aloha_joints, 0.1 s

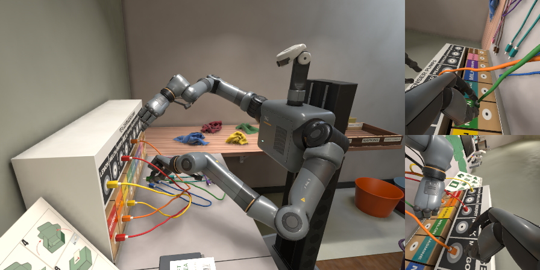R joints 97 75 -81 115 68 -43 1, 656 -83 322, 62 -21 -75, 40 91 7, 12, tips 17 26 124, 25 67 125, 6 43 74, -13 40 67. L joints 35 29 -39 108 33 -43 -31, 647 -9 125, 72 -14 -68, -11 94 -32, 1, tips 15 -34 123, 25 -59 125, 6 -45 63, -14 -43 57. Torso joints 554. Base. Camera 654 765 567, -26 -91 -33, -96 27 1
[0.609, 0.509, -0.680, 1.879, 0.577, -0.754, -0.538, 0.01, 0.015, -0.034, 0.123, 0.025, -0.059, 0.125, 0.006, -0.045, 0.063, -0.014, -0.043, 0.057, 1.697, 1.305, -1.410, 2.012, 1.193, -0.747, 0.010, 0.13, 0.017, 0.026, 0.124, 0.025, 0.067, 0.125, 0.006, 0.043, 0.074, -0.013, 0.040, 0.067, 0.554, 0.000, 0.000, 0.000]

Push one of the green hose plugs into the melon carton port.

[0.689, 0.447, -0.751, 1.727, 0.518, -0.811, -0.528, 0.00, 0.021, -0.050, 0.118, 0.024, -0.042, 0.118, 0.006, -0.045, 0.064, -0.013, -0.042, 0.057, 1.696, 1.305, -1.410, 2.012, 1.193, -0.747, 0.010, 0.13, 0.017, 0.026, 0.124, 0.025, 0.067, 0.125, 0.006, 0.043, 0.075, -0.013, 0.041, 0.067, 0.554, 0.000, 0.000, 0.000]
